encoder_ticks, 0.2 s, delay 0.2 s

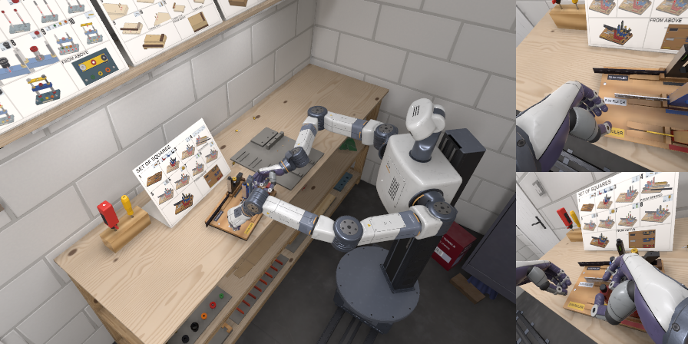R joints 79 49 -81 113 27 -57 136, 647 -109 125, 48 69 -55, 82 -57 0, 14, tips 17 26 107, 17 67 108, 7 43 73, -9 41 64, -21 40 58. L joints 91 7 -82 42 87 -67 38, 735 -4 89, -26 -33 -91, -97 9 24, 18, tips 15 -31 124, 21 -64 125, 4 -63 125, -12 -64 122, -27 -66 110. Torso joints 607. Base. Camera 805 922 1253, -10 -71 -70, -99 15 -1
2947,2603,1122,3338,2360,1398,3594,14,17,26,107,17,67,108,7,43,73,-9,41,64,-21,40,58,3080,2128,1116,2522,3042,1288,2480,18,15,-31,124,21,-64,125,4,-63,125,-12,-64,122,-27,-66,110,607,0,0,2048

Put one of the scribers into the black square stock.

2966,2604,1134,3343,2391,1384,3577,14,17,26,107,17,68,108,7,44,73,-10,40,66,-21,39,59,3080,2128,1116,2522,3042,1288,2480,18,15,-31,124,21,-64,125,4,-63,125,-12,-64,122,-27,-66,110,607,0,0,2048
